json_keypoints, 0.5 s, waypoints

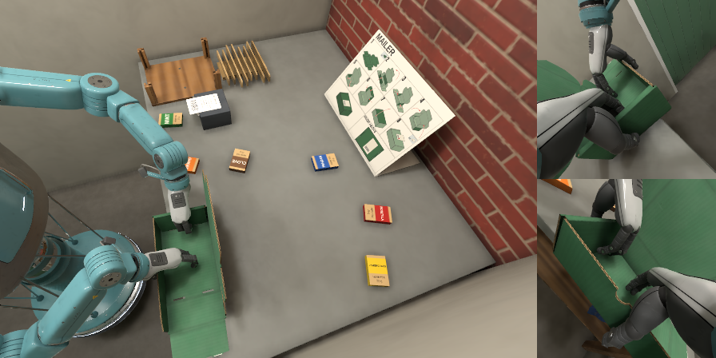R 522 -134 800, -3 -9 -100, 94 32 -6, 88, tips 16 -3 124, 21 100 125, 4 100 126. L 550 8 804, -1 5 -100, -14 99 5, 21, tips 16 -30 123, 21 -66 124, 4 -67 124. Base. Camera 730 -331 1617, 10 49 -87, 99 -11 5
{"right": {"points": [526.2, -123.2, 919.8, 471.2, -151.1, 803.5, 573.2, -116.1, 797.1], "thumb": [16.1, -2.9, 124.5], "index": [20.8, 100.0, 125.1], "middle": [4.0, 100.3, 125.6]}, "left": {"points": [550.7, 2.3, 923.9, 546.8, 28.5, 805.0, 552.7, -12.1, 803.0], "thumb": [16.0, -30.1, 123.3], "index": [21.3, -65.8, 124.4], "middle": [4.1, -66.5, 124.0]}, "base": [0.0, 0.0, 0.000]}

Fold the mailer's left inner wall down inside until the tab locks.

{"right": {"points": [529.9, -124.2, 909.1, 469.3, -153.0, 795.9, 570.6, -117.5, 784.1], "thumb": [15.3, -2.7, 124.2], "index": [20.7, 100.2, 125.0], "middle": [4.2, 101.4, 126.2]}, "left": {"points": [549.4, 17.3, 924.9, 548.2, 22.9, 804.6, 551.4, 1.3, 805.5], "thumb": [17.1, -45.6, 119.1], "index": [20.6, -55.7, 122.0], "middle": [4.0, -60.1, 122.7]}, "base": [0.1, 0.0, 0.000]}
